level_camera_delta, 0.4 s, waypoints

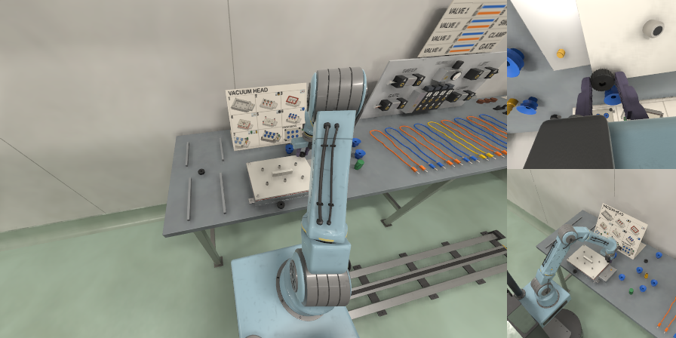R 245 548 587, 0 100 0, -97 0 -23, 32. Base. Camera 625, 0 75 66, 100 0 0

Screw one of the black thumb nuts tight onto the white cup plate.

R501497500500500500511 B500500500
